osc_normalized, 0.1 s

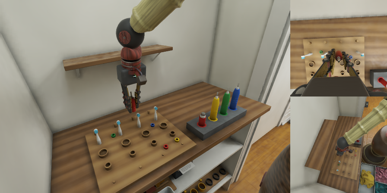R 646 247 132, 21 -4 -98, -19 -98 0, 24. Base. Camera 220 510 432, 70 -54 -47, -64 -76 -7

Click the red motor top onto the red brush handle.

[-0.108, -0.106, 0.004, 0.000, 0.000, 0.000, 0.98, 0.000, 0.000, 0.000]
